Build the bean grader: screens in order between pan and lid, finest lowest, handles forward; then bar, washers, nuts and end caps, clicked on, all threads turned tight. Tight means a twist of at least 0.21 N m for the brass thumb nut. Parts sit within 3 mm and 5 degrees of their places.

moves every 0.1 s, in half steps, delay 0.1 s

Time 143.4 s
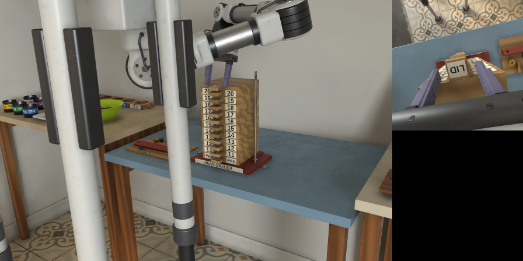C518 R513559559483596479418499558059e556507487

R507448442
R512464419
R516482409
R518494413499500503500
R515502429e483514423
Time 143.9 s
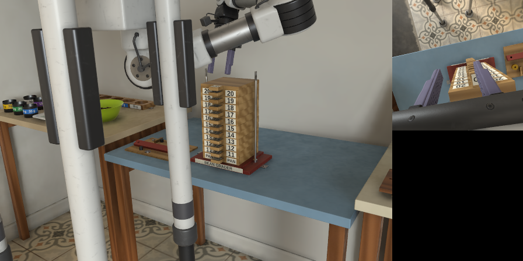C518 R516549541483596479418499558038e553507466

R510504450
R506502475
hold
hold
hold
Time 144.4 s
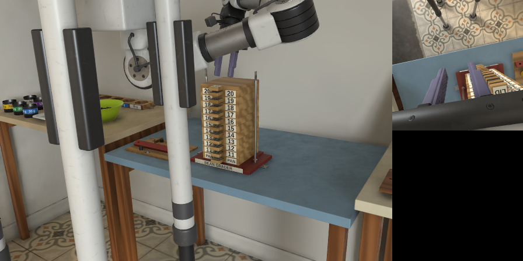C518 R518550532483596479418498558035e551508458

hold
B500502500
B500507500
B500512500
B499516500
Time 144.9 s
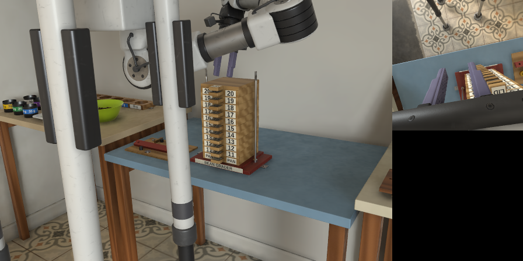C518 R516550534482596478418498558035e549508460

B499520499
B500525499
B500529499
B500533500
B500536500
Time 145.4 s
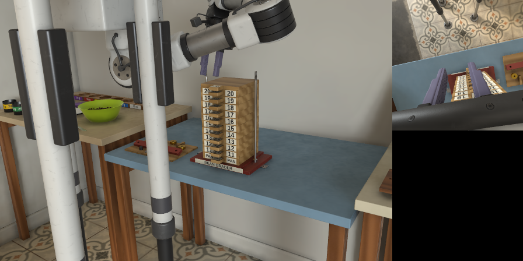C518 R505550540482596478419498558035e537508466

B500538499
B500540499
B500542499
B500544499
B500545499
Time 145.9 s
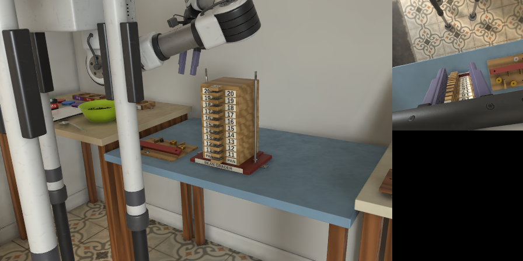C518 R486550551482596478419498558035e519508477

B499545499
B499545499
B500544499
B500543499
B500541499
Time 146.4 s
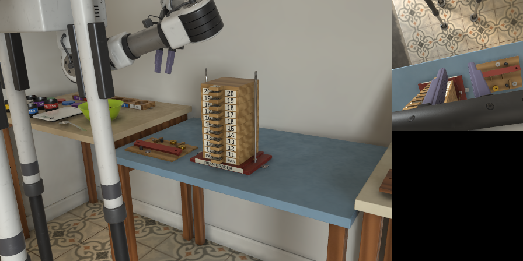C518 R468550562482596479419498559035e502508486

B500539499
R499500498 B500536499
B500533500
B500529500
B500526500
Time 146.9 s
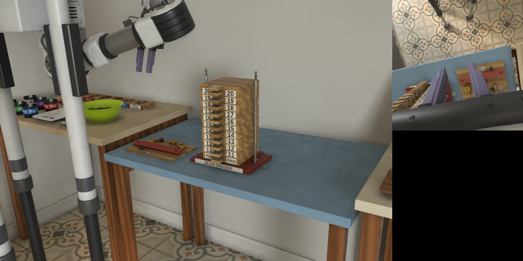C518 R451550572482596478419498559035e483508498

B499522499
B499517499
B500512500
B500508500
hold
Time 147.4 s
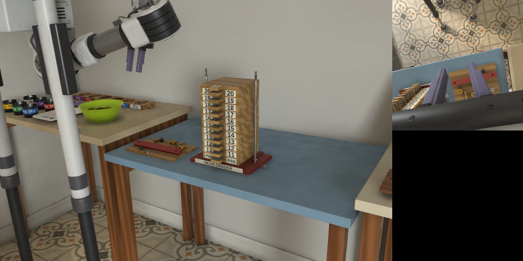C518 R444550576482596479419498559035e476508501

hold
hold
hold
hold
hold
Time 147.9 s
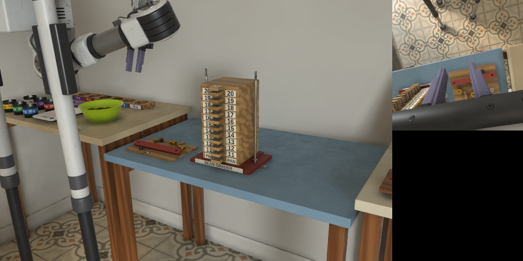C518 R443550576482596479419498559035e475508502

hold
R503516508501490497500e498488507
R508532516500478494500e499476522
R510544522501468491500e506486530
R511550524503462490500
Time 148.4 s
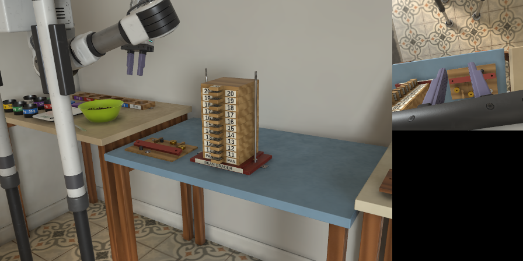C518 R445555579489597477412501547035e476505505

R511552526503460490500
R512550528502462489500
R512552528504462488500
R509552526505462490500
R510552528506462492500e511520526
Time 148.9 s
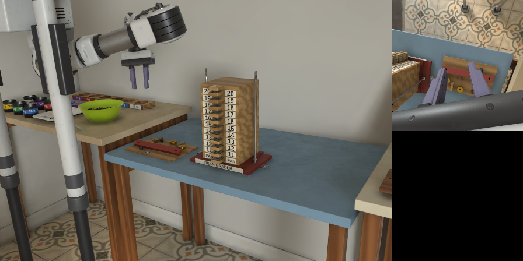C518 R447568586505597478402509517035e480510514

R510552528507462491500
R509554526507462491500
R508554527507462491500
R508552527507462491500
R508552527510464492500
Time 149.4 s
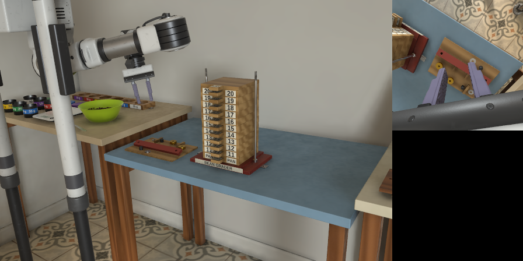C518 R450583594520597489404518480035e483519521

R507554525511464494500
R506556523511462494500e503524497
R504558524511462494500
R504558522511464494500e503544490
R501556521511464496500e501552485
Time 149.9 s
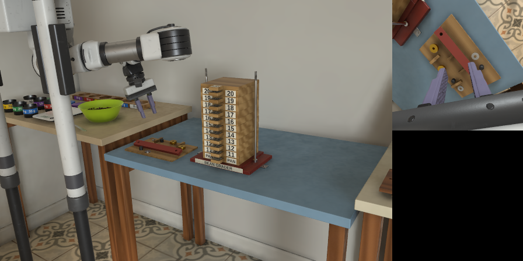C518 R452599600527596506417526452035e484527521

R502554518511464496500e500538477
R502550516512464498500
R499548515512464498500
R498542511510464499500
R496536508510466499500
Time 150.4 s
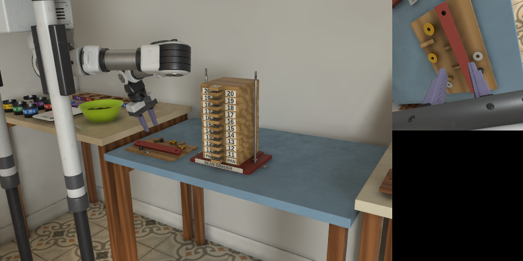C518 R452612604525594524437534430035e483535515

R499530504508476499500
R499524503504488501500
hold
R500504500
R500500500500500500500
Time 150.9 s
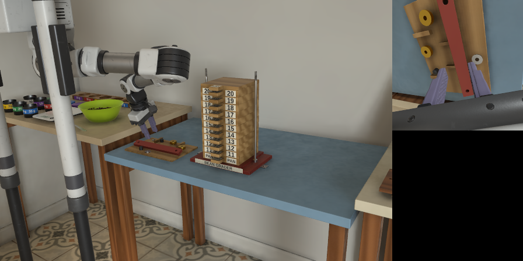C518 R452617605522593530446537425035e482538511

hold
R500502500
R503516503
R506532506
R510542509500498500500
R510544511
R510544511
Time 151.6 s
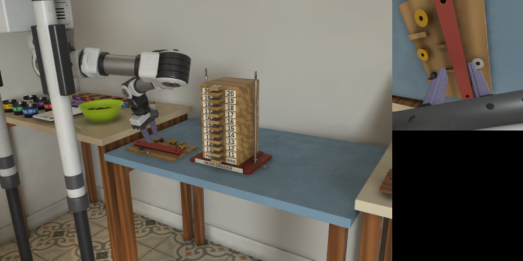C518 R454624606522593530447537424035e482543513

R510540511502500499500
R507530508
R504518505
R501508504
hold
